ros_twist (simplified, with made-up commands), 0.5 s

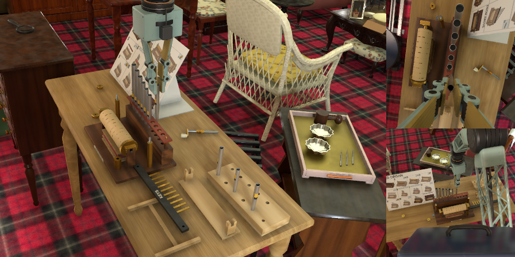R 793 -11 1029, 1 -1 -100, 100 2 1, 13. Camera 295 -1013 1648, 44 69 -57, 86 -50 7

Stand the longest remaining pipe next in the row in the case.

twist: {linear: {x: -0.013, y: 0.017, z: -0.004}, angular: {x: 0.00, y: -0.01, z: -0.04}}
gripper: {position: 0.010}
